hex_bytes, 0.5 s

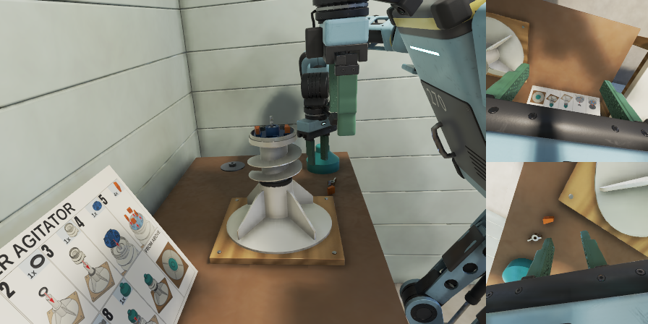R 181 381 981, 1 100 -1, -81 0 -59, 42. L 122 126 485, 0 100 0, -14 0 -99, 110. Base. Camera 507, -3 36 93, 100 9 0

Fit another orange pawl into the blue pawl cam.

87360BB107FF8079F69E4800800800800800800000800800800
